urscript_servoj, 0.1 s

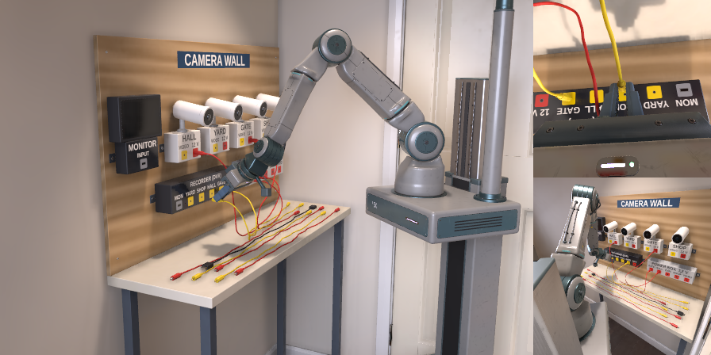R joints 21 40 15 113 66 -38 -40, 630 -200 158, 50 -56 -66, 74 67 0, 11. Torso joints 539. Base. Camera 1076 1418 542, -34 -92 -19, -94 35 0
servoj([0.3698, 0.7007, 0.2551, 1.9789, 1.1446, -0.6669, -0.7007])
rq_move(230)
set_torso([0.539])
set_base([0.000, 0.000, 0.0000])

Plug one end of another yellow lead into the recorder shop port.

servoj([0.3728, 0.7061, 0.2464, 1.9473, 1.1691, -0.6395, -0.7472])
rq_move(255)
set_base([0.000, 0.000, -0.0004])
